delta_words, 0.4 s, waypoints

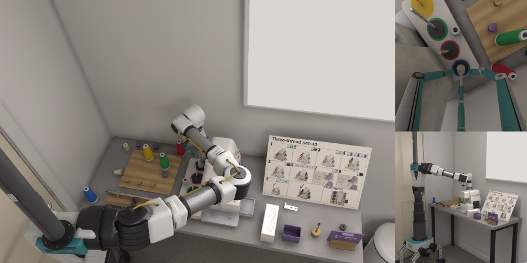R -116 1395 1004, 0 100 1, -28 -1 96, 43, tips 0 -28 199, 24 14 200, -24 14 199. Base. Camera 2281, -7 77 64, 100 9 0

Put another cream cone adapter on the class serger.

R left 63 up 60 away 22 cw 1 open 1i500500500m500500500 B500500500
